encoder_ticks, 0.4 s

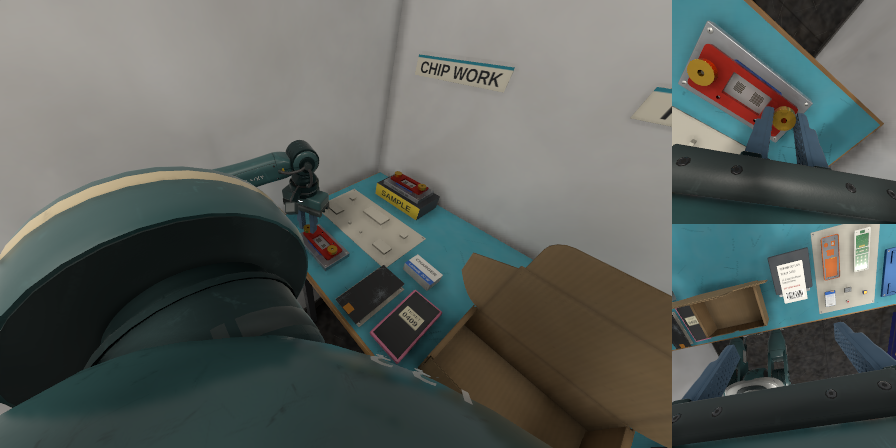R joints 156 47 -126 100 -47 101 -136, 372 -256 406, 0 0 -100, 0 -100 0, 110. L joints -32 67 31 117 -109 97 38, 298 471 60, -2 2 -100, -42 91 2, 25. Torso joints 371. Base. Head 52 44. Camera 80 65 501, 45 57 -69, 79 -62 0
3826,2587,618,3191,1511,3199,496,110,1687,2815,2404,3374,807,3157,2485,25,371,0,0,2048,2639,2544

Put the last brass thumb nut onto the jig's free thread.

3826,2587,618,3191,1511,3199,496,110,1699,2828,2386,3361,813,3147,2485,21,371,0,0,2048,2637,2544
